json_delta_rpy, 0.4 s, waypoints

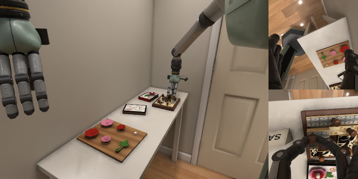R 287 -709 72, 0 2 -100, 15 99 2, 12, tips 0 -16 145, 23 90 139, 0 13 147, -23 90 139. L 539 209 352, 0 -1 -100, 77 -64 0, 126, tips 0 76 145, 23 -74 147, 0 -74 147, -23 -74 147. Base. Camera 230 418 462, 31 -90 -32, -95 -32 0

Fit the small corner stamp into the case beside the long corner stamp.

{"right": {"position": {"x": 0.2, "y": 0.0, "z": -3.0}, "rotation": {"roll": 0.1, "pitch": 0.1, "yaw": -0.5}, "grip": 0.00, "thumb": {"thumb_x": 0.0, "thumb_y": 3.2, "thumb_z": -1.1}, "index": {"index_x": 0.0, "index_y": -0.1, "index_z": 0.1}, "middle": {"middle_x": 0.0, "middle_y": -5.1, "middle_z": -2.0}}, "left": {"position": {"x": 0.3, "y": 0.0, "z": -0.1}}, "base": {"forward": -0.1, "left": -0.1, "turn_left": 0.0}}
